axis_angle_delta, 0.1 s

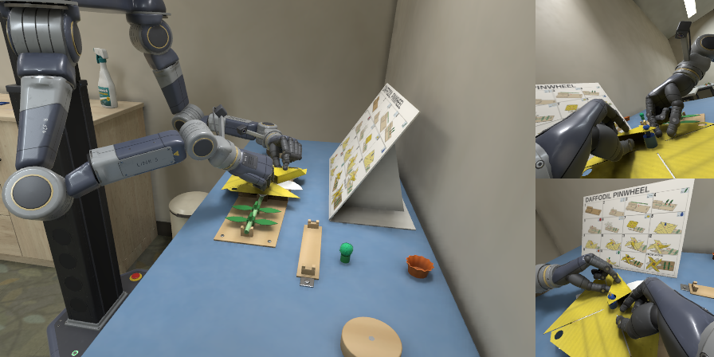R 465 -24 827, -5 67 -74, 100 9 1, 0, tips 15 36 124, 16 59 126, 7 43 74, -9 40 66, -22 39 59. L 520 26 839, 18 -80 -58, -52 42 -74, 4, tips 15 -32 125, 16 -61 125, 7 -42 73, -10 -42 64, -21 -39 58. Base. Camera 617 -838 1182, -14 91 -39, 99 17 3

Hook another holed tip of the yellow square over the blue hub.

right position: -0.1 0.1 -0.5; rotation: -0.69 0.67 0.26 0.4; gripper: 1.1; thumb: -0.3 -0.9 0.1; index: -0.1 0.4 0.1; middle: 0.0 0.0 0.0; ring: 0.0 0.0 0.0; little: 0.0 0.0 0.0
left position: 0.1 -0.1 0.3; gripper: 0.6; thumb: 0.0 0.1 0.0; index: 0.0 -0.1 0.0; middle: -0.1 -0.1 0.1; ring: 0.0 0.1 0.1; little: 0.0 0.0 0.0
